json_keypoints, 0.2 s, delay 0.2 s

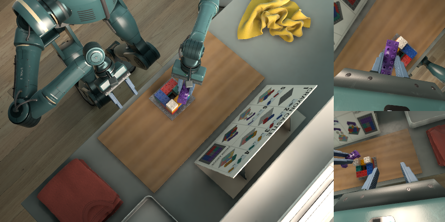R 437 -154 196, 62 2 -78, 3 -100 0, 60. L 532 36 123, 15 -28 -95, -87 -49 0, 30. Base. Camera 951 -405 1711, -24 20 -95, 68 74 -2
{"right": {"points": [363.0, -156.5, 290.0, 436.1, -113.8, 195.9, 438.8, -194.1, 195.9]}, "left": {"points": [513.7, 69.5, 237.1, 510.2, 23.7, 123.4, 554.2, 48.1, 123.3]}, "base": [0.0, 0.0, 0.000]}

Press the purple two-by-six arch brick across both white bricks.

{"right": {"points": [363.0, -156.5, 290.0, 436.1, -113.7, 195.9, 438.8, -194.1, 195.8]}, "left": {"points": [522.1, 57.3, 237.3, 510.7, 15.5, 123.6, 550.0, 24.0, 123.6]}, "base": [-0.1, 0.0, 0.000]}
